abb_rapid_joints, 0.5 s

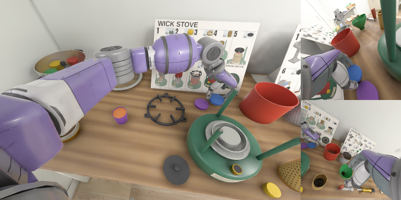R joints 137 80 -71 113 -90 90 -152, 453 -340 1153, 0 0 -100, 100 10 0, 40, tips 15 19 125, 24 74 125, 7 74 125, -10 40 66. L joints 105 23 -76 75 83 -58 -14, 610 -9 901, 0 0 -100, -48 88 0, 52, tips 15 -13 124, 25 -80 125, 6 -79 125, -10 -40 59. Torso joints 391. Base. Head 33 48. Camera 165 42 1268, 56 36 -74, 54 -84 0
T_ROB_R: MoveAbsJ [137.2,79.8,-70.7,113.0,-90.1,89.9,-151.8], vmax, fine, tool0;
T_ROB_R: g_MoveTo 40.0;
T_ROB_R: Set_thumb [15.1,19.1,124.6];
T_ROB_R: Set_index [24.3,74.1,125.2];
T_ROB_R: Set_middle [6.6,74.1,125.4];
T_ROB_R: Set_ring [-10.1,40.2,66.0];
T_ROB_L: MoveAbsJ [104.7,23.2,-76.1,74.6,83.3,-57.8,-14.2], vmax, fine, tool0;
T_ROB_L: g_MoveTo 51.7;
T_ROB_L: Set_thumb [14.7,-13.2,124.4];
T_ROB_L: Set_index [25.0,-80.4,125.3];
T_ROB_L: Set_middle [6.0,-79.5,124.9];
T_ROB_L: Set_ring [-9.8,-40.2,59.5];
Set_torso [390.8];
Set_base [0.0,0.0,0.0];
Set_head [32.9,48.0];

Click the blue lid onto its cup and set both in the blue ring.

T_ROB_R: MoveAbsJ [136.9,80.0,-70.8,113.2,-90.2,89.7,-151.7], vmax, fine, tool0;
T_ROB_R: g_MoveTo 39.6;
T_ROB_R: Set_thumb [15.2,19.1,124.6];
T_ROB_R: Set_ring [-10.1,40.3,65.6];
T_ROB_L: MoveAbsJ [103.0,46.5,-74.1,100.7,82.2,-59.2,-4.0], vmax, fine, tool0;
T_ROB_L: g_MoveTo 37.1;
T_ROB_L: Set_thumb [18.4,-49.9,114.2];
T_ROB_L: Set_index [22.5,-59.6,121.3];
T_ROB_L: Set_middle [5.8,-61.7,120.0];
T_ROB_L: Set_ring [-9.9,-41.5,56.8];
Set_torso [392.2];
Set_base [-0.1,0.0,0.0];
